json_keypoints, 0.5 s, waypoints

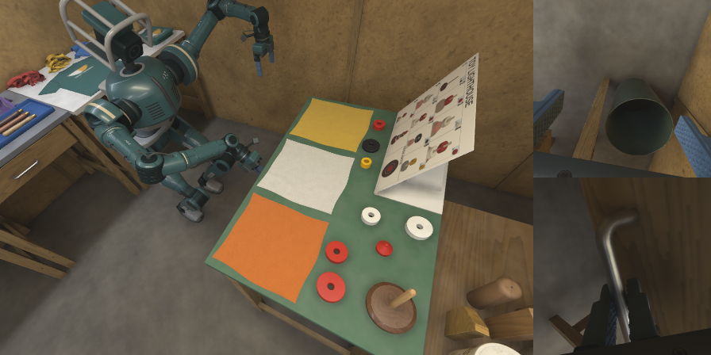R 607 -48 694, 71 -1 -70, 70 0 71, 12. L 404 395 903, 0 0 -100, 0 100 0, 110. Base. Camera 983 -551 1506, -37 49 -79, 88 46 -13
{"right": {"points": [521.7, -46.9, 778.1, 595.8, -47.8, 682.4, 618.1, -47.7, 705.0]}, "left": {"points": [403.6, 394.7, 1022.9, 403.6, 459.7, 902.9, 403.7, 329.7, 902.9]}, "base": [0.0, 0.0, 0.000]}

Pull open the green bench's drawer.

{"right": {"points": [330.3, -45.3, 777.7, 408.0, -46.3, 685.7, 422.4, -46.3, 700.1]}, "left": {"points": [403.6, 394.7, 1023.0, 403.6, 459.7, 903.0, 403.8, 329.7, 903.0]}, "base": [-0.1, 0.0, 0.000]}
